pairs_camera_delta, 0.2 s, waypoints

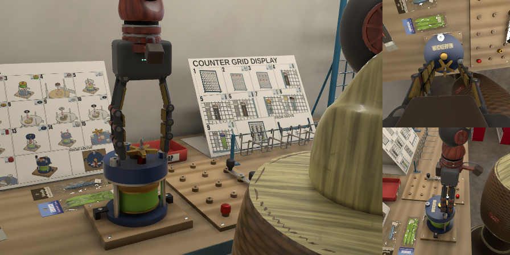R -86 28 684, -2 96 28, 92 -9 38, 68. Camera 385, 2 -96 -28

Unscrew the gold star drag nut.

position x=-1 y=+0 z=-1 rotation rx=-1.1 ry=+26.9 rz=+7.8
